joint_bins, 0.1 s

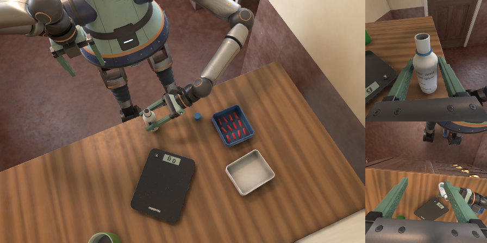R joints 146 38 -106 108 -43 97 -113, 315 -148 283, 0 0 -100, 0 100 0, 80. L joints 72 37 -87 94 139 -34 108, 452 -51 71, 0 -94 -34, -100 0 0, 52. Torso joints 335. Camera 860 -26 937, -38 10 -92, 39 92 -6

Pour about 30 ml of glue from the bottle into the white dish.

128 128 128 128 128 128 128 255 128 128 128 128 128 128 128 144 128
